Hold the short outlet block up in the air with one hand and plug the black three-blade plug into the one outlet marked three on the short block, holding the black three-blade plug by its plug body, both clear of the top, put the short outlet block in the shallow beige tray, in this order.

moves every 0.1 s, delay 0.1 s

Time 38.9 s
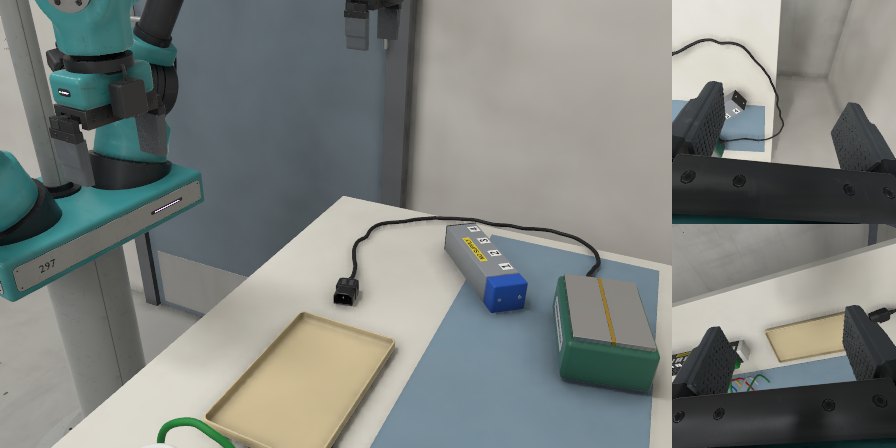C529 R434570409500600500555500584094 L513556510500600501555500584094

hold
R505502501500503500500 L503503494500495500500
R512506503499508499500 L508507485500487500500
R520510505498514498500 L514512475500479501500
R526513507498518498500 L517515467500471502500
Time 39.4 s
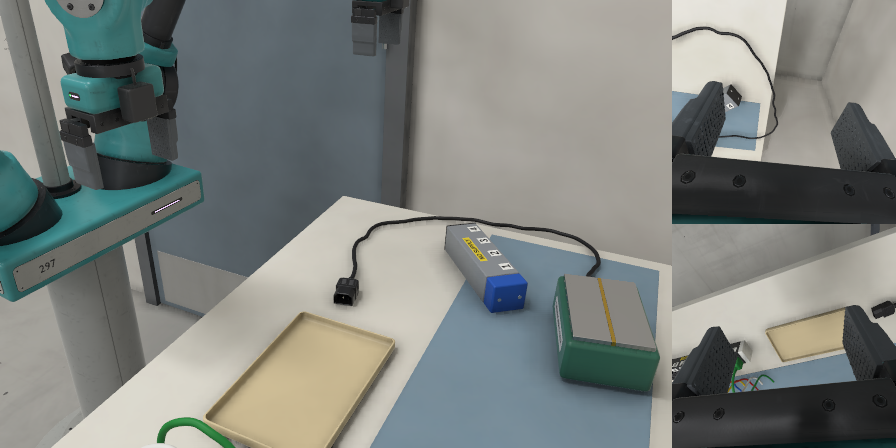C529 R439573410501600498564501577094 L517558504499600501539500592094

R531516508498521498500 L521519460500466502500
R533517509498522498500 L522520458500464501500
R534519509498523498500 L522521457500463501500
R533519508497523498500 L522522458499463501500
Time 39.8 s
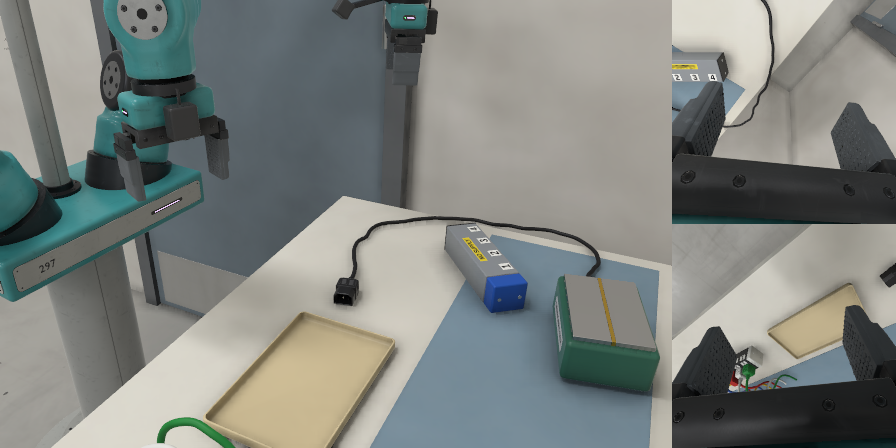C529 R453580414502600495586501551094 L526567486497600500486499599094

R532520509497523498500 L523523458499463501500
R531520509497523498500 L522524459499463501500
R530523508497522498500 L522525458498463501500
R529524508497521499500 L521526459498464501500
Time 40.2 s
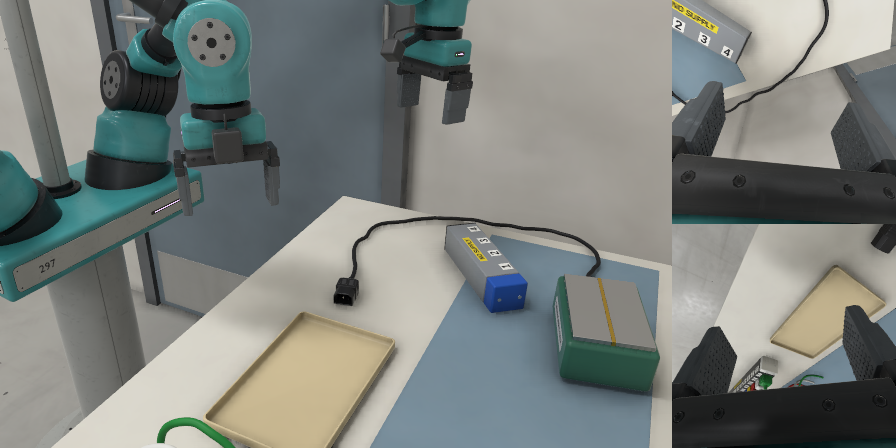C529 R467589418502599489598501519094 L536577467496600497435500576094

R527526507497520499500 L521528461499464501500
R524527506497519499500 L520531462499465500500
R521526505498517500500 L520534463499466500500
R518524505498514500500 L519535465498468500500
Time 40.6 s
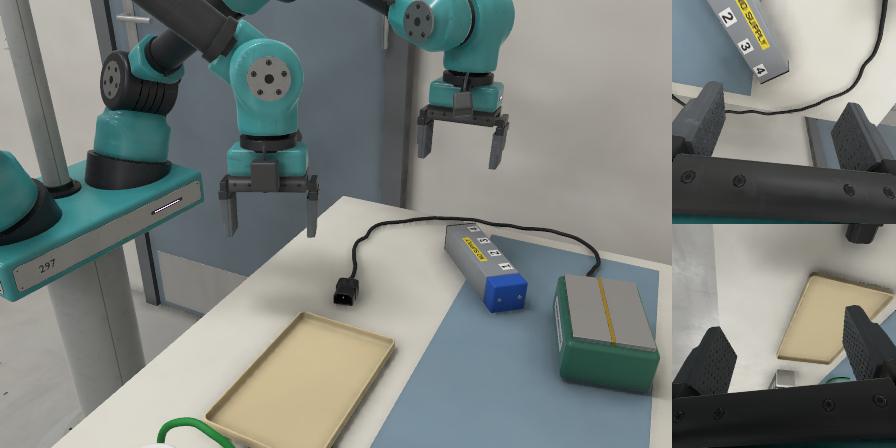C529 R478601420498599485600501490094 L544591450498600494405500531094

R514522504498511500500 L518536469498470500500
R511519503499509500500 L515535473499473500500
R508513502499506499500 L513532477499477500500
L510526481499482499500
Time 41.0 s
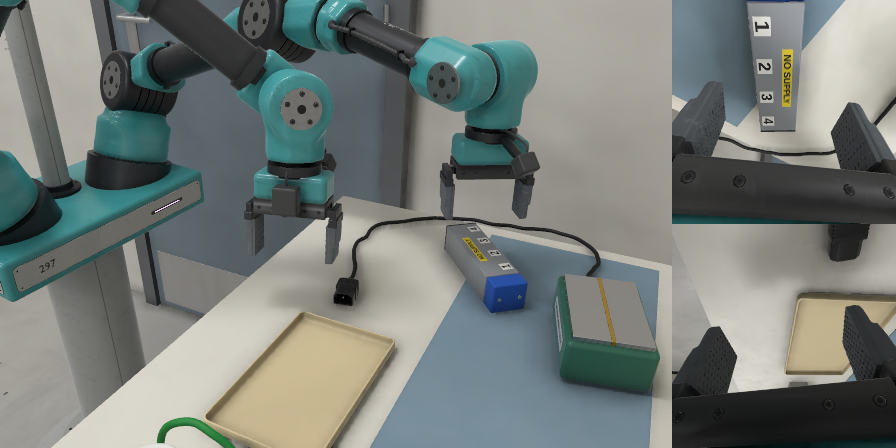C529 R483609422496598483597500476094 L551606438500600492400499491094

R500501500500501500500 L507518488499489499500
L503507495500496500500
R500500500 L502500499500499500500
hold
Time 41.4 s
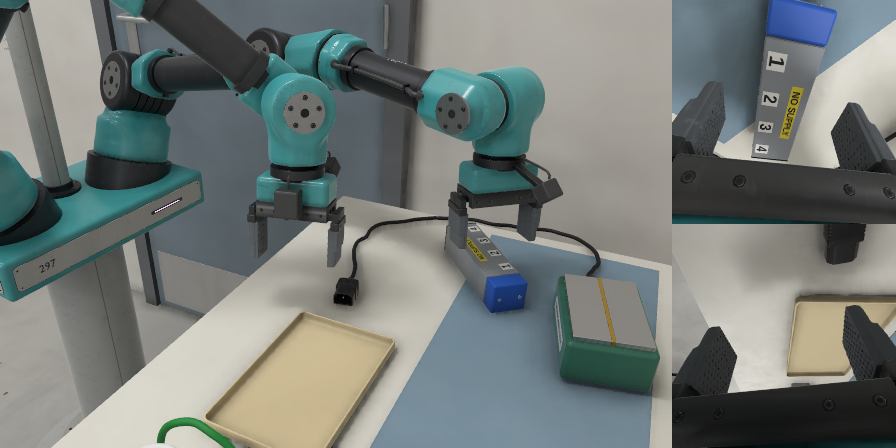C529 R483609422496598483597500475094 L553610435501600491402500480094

L500500500
L500507499
L500515498
L500523497500501500500
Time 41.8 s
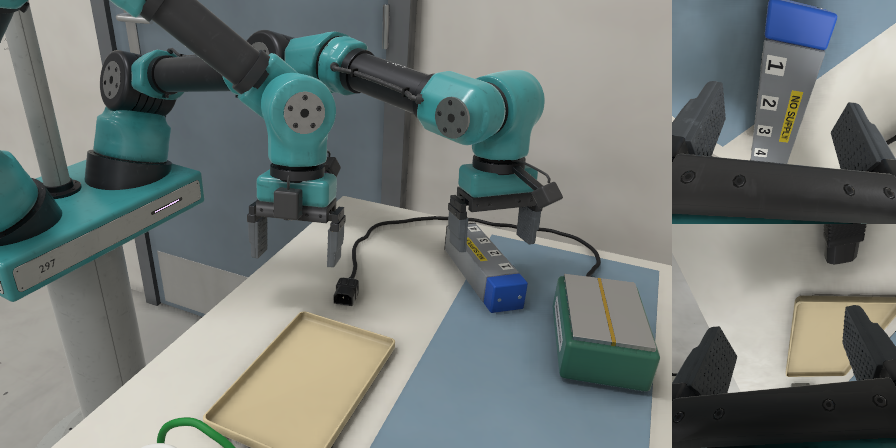C529 R483609422496598483597500475094 L553613434502600491402500480094

L500525497500501500476
L500525499
L500521500
L500516500
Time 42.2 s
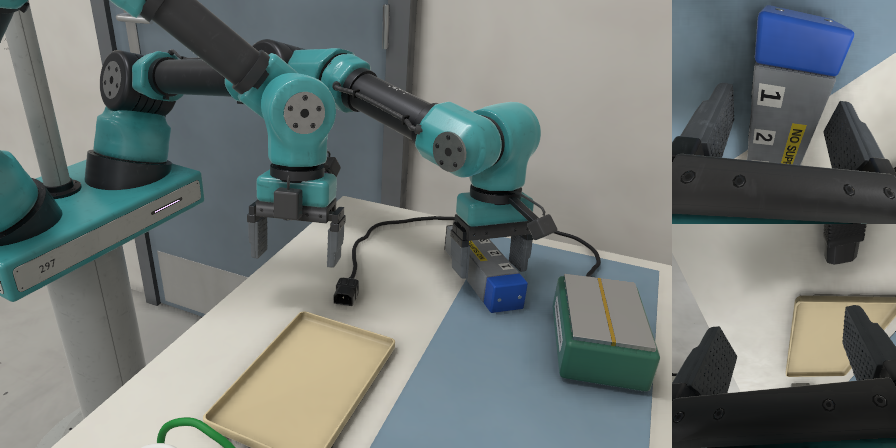C529 R483609422496598483597500475094 L553624434501600491402500481071

L500512500
L500508500
hold
hold
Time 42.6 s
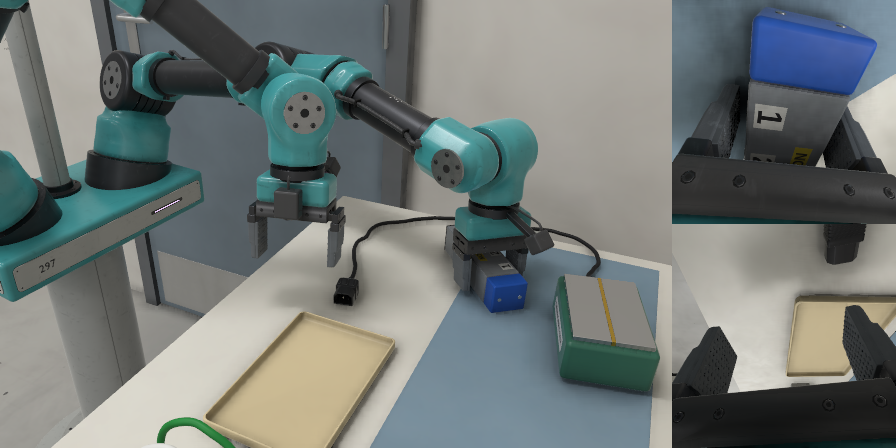C529 R483609422496598483597500475094 L552627434501600491402500481070

L500499500500500500461
hold
hold
hold
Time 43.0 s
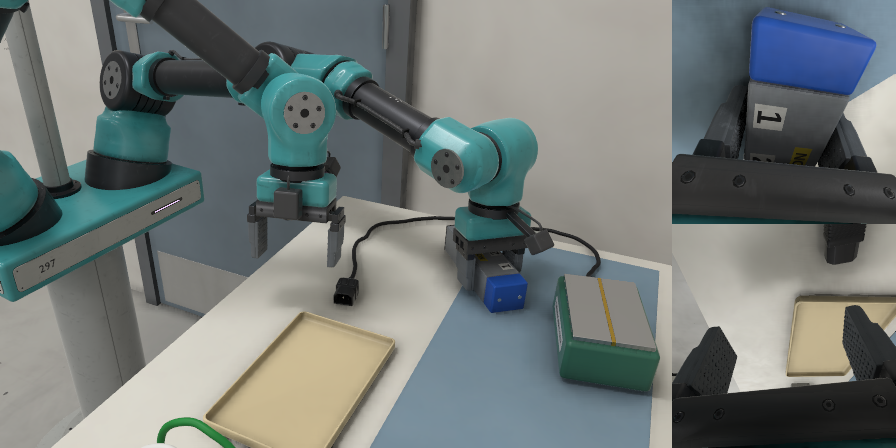C529 R483609422496598483597500475094 L552627434502600491402500481050

hold
hold
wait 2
L500492501500508500500
L499485503500516500500
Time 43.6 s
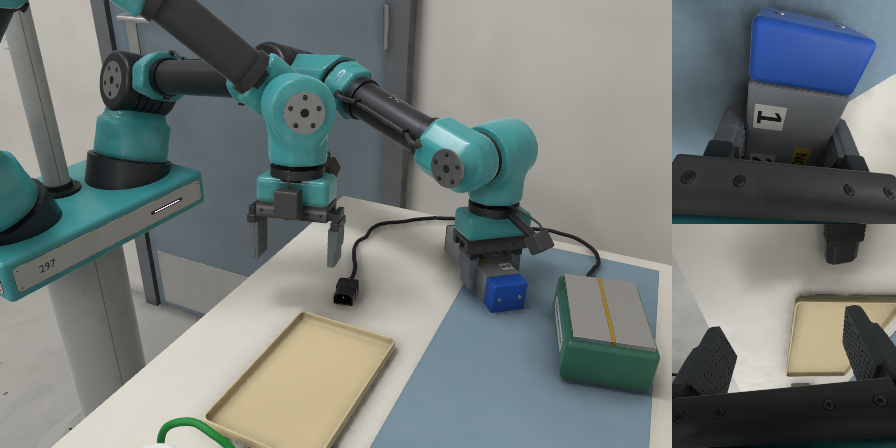C529 R483609422496598483597500475094 L552627434501600491402500483050

L498481505500523499500
L498482507500529500500
L497486507500532500500
L497492508500532500500
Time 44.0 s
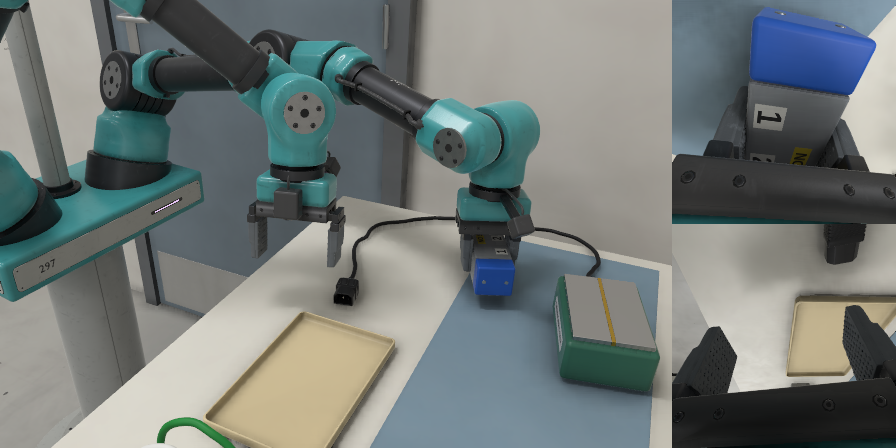C529 R483609422496598483597500475094 L552620436498600491402500521050

L497495508501532500500
L498498508501532500500
L498499507500532500500
L498499507500531500500
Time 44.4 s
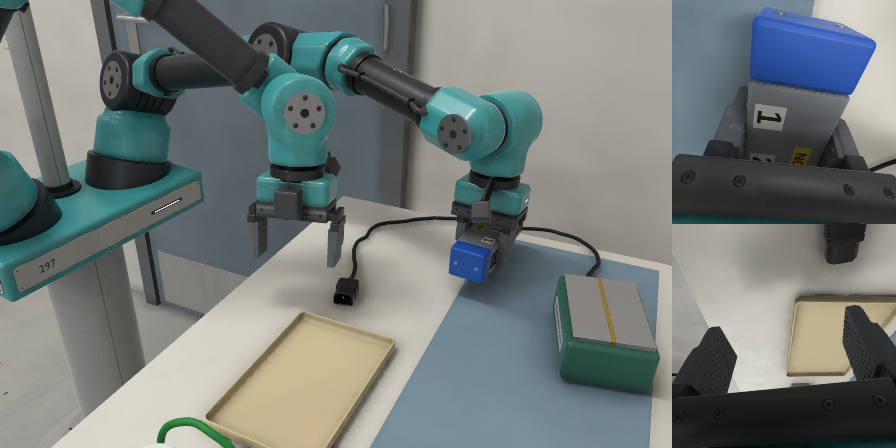C529 R483609422496598483597500475094 L551618439494600493424500565050

L498499507500532500500
L499499506500532499500
L499499506500532499500
L499499505501532500500
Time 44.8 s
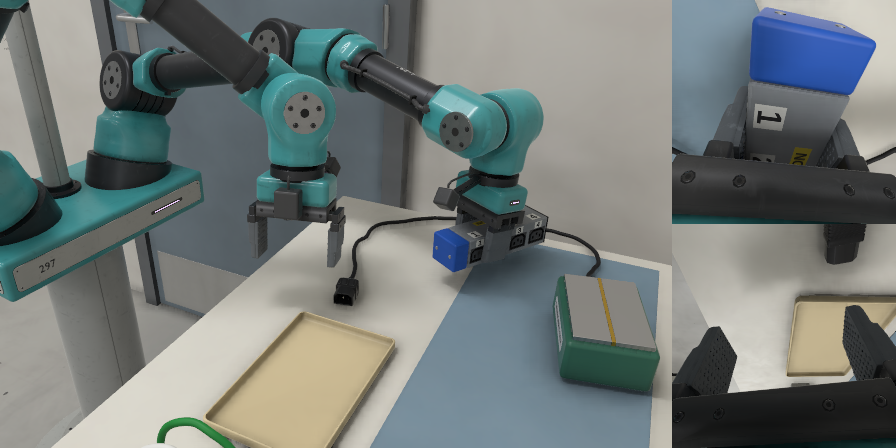C529 R483609422496598483597500475094 L550618442492600496464500593050

L500500505501532500500
L500501504500532500500
L500499504500532499500
L500499504500532499500
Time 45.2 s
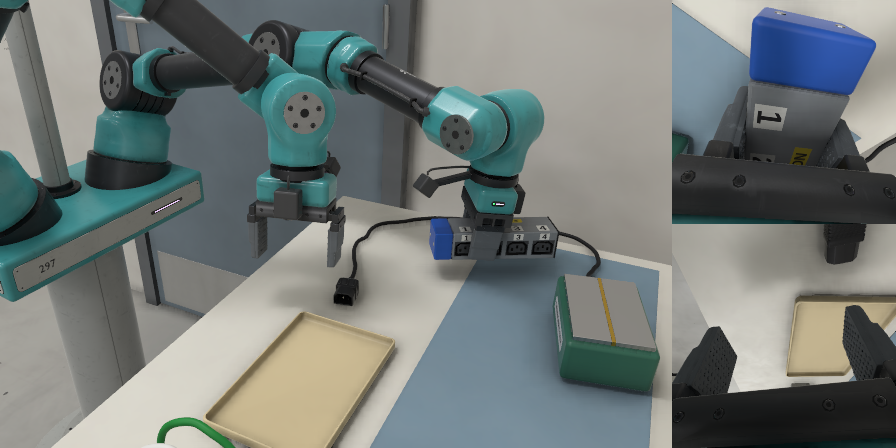C529 R483609422496598483597500475094 L550619444491600501512500599050

L501498503500532499500
L502499503500532500500
L501500502500532500500
L502499502500533499500
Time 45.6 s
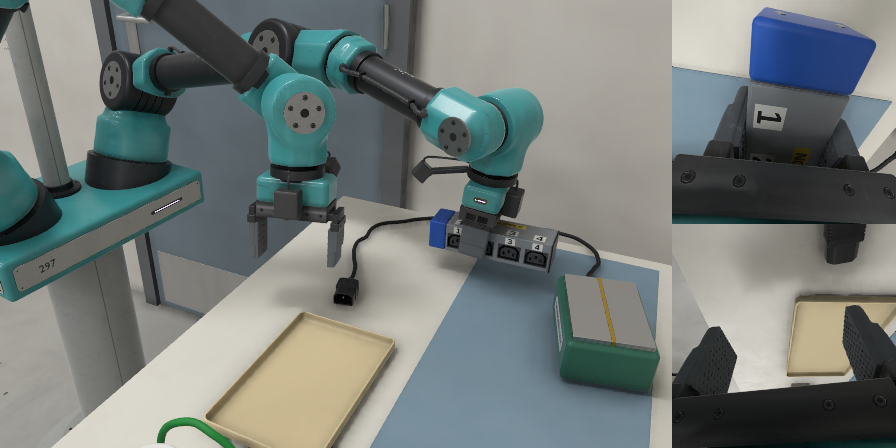C529 R483609422496598483597500475094 L550619446493600505558500582050

L502498501500532499500
L502499500500532500500
L503500500500532500500
L503500500500532499500
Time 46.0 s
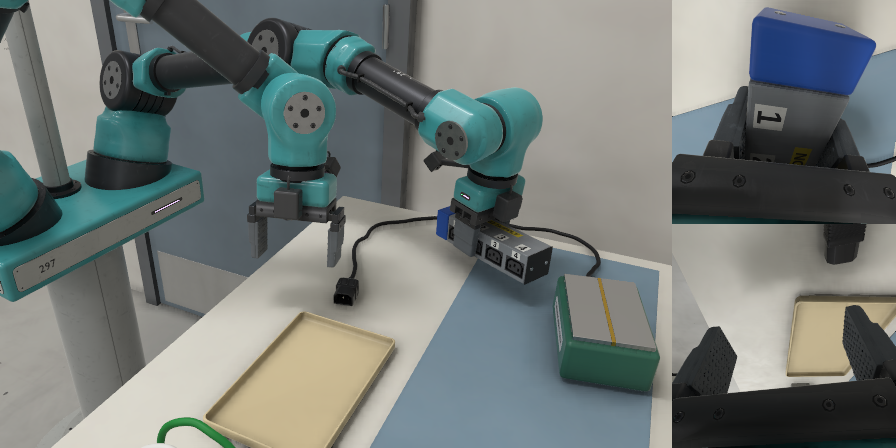C529 R483609422496598483597500475094 L551618446496600507590500544050

L503500500500532499500
L503500499500532499500
L503503499500532500500
L503506499500532500500
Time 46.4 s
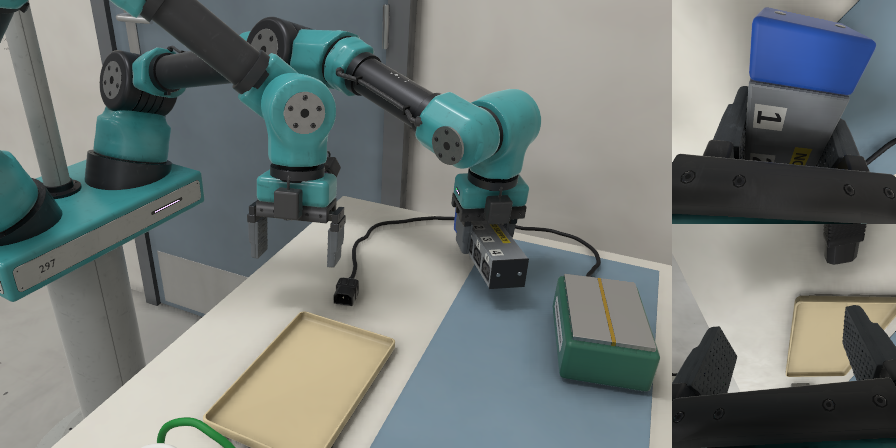C529 R483609422496598483597500475094 L553619446501600509600500496050

L503511499500528499500
L503515498500523499500
L502516499500515500500
L502515499500509500514
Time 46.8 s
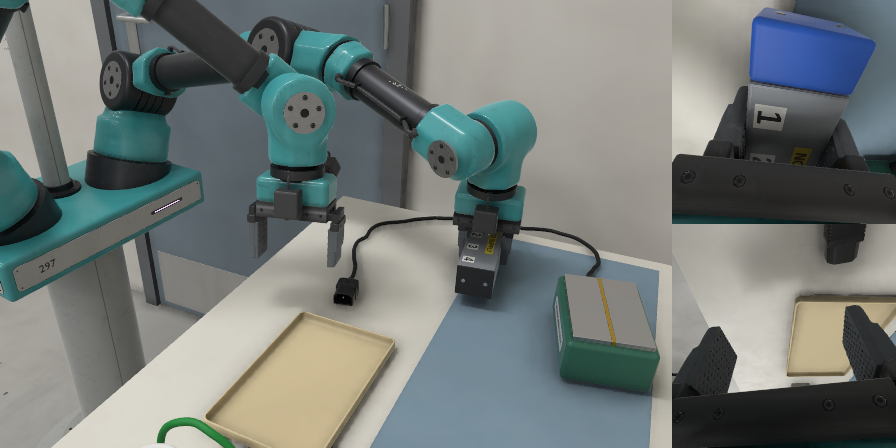C529 R483609422496598483597500475094 L554624445504600508592500461050

L501507500500504500500
hold
hold
hold
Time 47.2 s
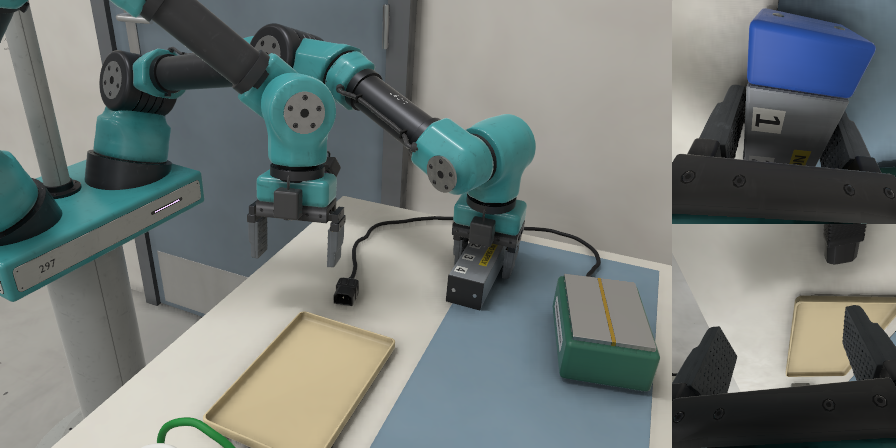C529 R483609422496598483597500475094 L554627445504600508588500453064

hold
L500499499494500503500
R502500502 L500499499487500506500
R513503510 L500498500482500509500
R525507519 L499497498479501511500
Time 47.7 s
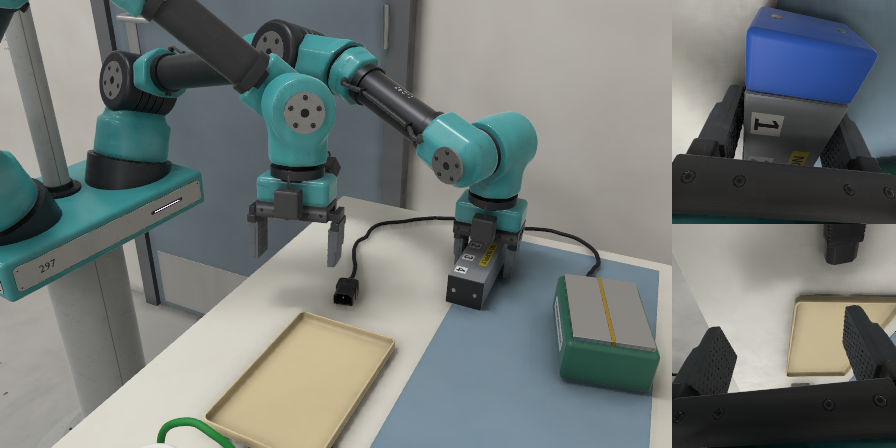C529 R484609422496599483597500475094 L554627445498600495588499453064

R532510525 L500496499477501512500
R533512526 L499496499478500512500
R529514523 L500496499481500510500
R522513517 L500496499485500508500
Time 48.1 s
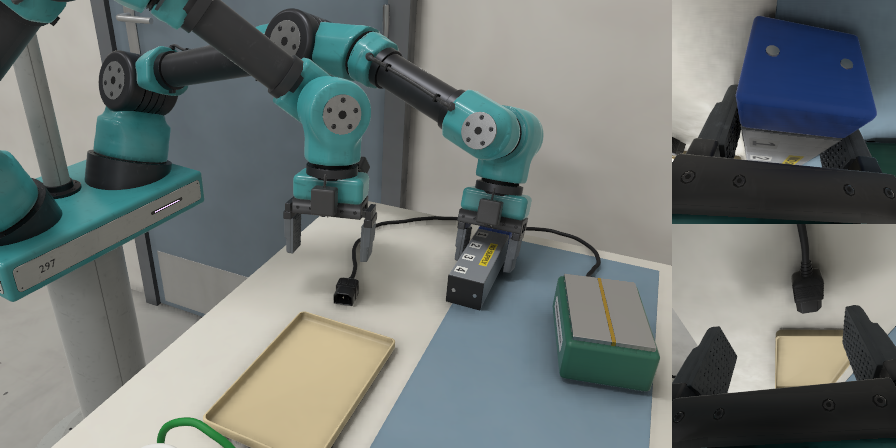C529 R496613432496598483597500475094 L554626445483593467588500453064

R512508509 L500498500491500505500
L500499500
R500500500
hold
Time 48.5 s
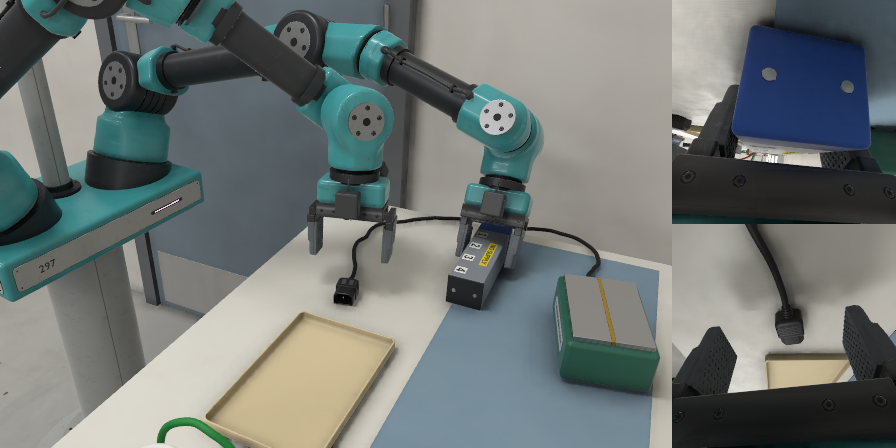C529 R502617436496598483597500475094 L554625444476586454588500453064

R500501499
R499505494
R499511490499501500460
R499514490499501500460
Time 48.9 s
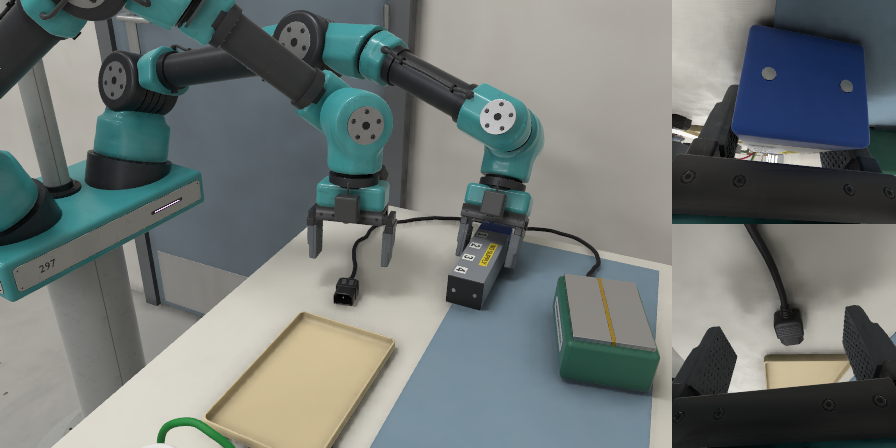C529 R502620434496598483597500475093 L554625444476586455588500453064

R499515492499501500460 L499499500
R499515494499501500466
R500514497
R500511499
